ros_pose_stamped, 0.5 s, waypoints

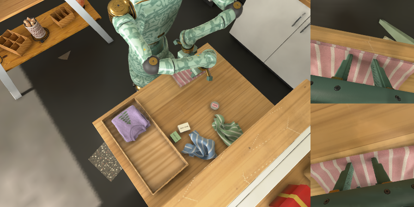R 520 -10 18, -17 1 -99, -3 -100 -1, 42. L 430 -4 16, 18 0 -98, 4 100 1, 43. Base. Camera 815 -543 1011, -28 20 -94, 61 79 -1
right_pose: {position: {x: 0.5201, y: -0.0101, z: 0.0183}, orientation: {x: -0.996, y: 0.016, z: 0.086, w: 0.004}}
right_gripper: {position: 0.0420}
left_pose: {position: {x: 0.4305, y: -0.0043, z: 0.0161}, orientation: {x: 0.019, y: 0.996, z: 0.001, w: 0.092}}
left_gripper: {position: 0.0426}
base: {forward: 0.0000, left: 0.0000, turn_left: 0.000}

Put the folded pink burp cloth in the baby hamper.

right_pose: {position: {x: 0.5205, y: -0.0100, z: 0.0192}, orientation: {x: -0.996, y: 0.016, z: 0.085, w: 0.004}}
left_pose: {position: {x: 0.4297, y: -0.0043, z: 0.0162}, orientation: {x: 0.019, y: 0.996, z: 0.001, w: 0.091}}
left_gripper: {position: 0.0415}
base: {forward: -0.0001, left: 0.0000, turn_left: 0.000}
